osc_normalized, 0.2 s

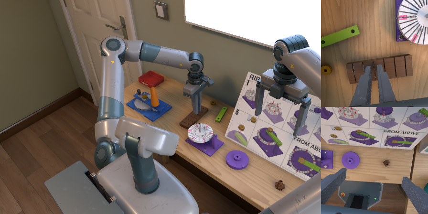R 509 -101 275, 0 0 -100, 0 -100 0, 128. L 560 317 49, 0 0 -100, -99 -16 0, 13. Camera -167 -434 944, 44 64 -63, 76 -64 -11

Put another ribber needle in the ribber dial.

[0.000, 0.000, 0.000, 0.000, 0.000, 0.000, -1.00, 0.001, 0.000, -0.013, 0.000, 0.000, 0.000, 0.79]
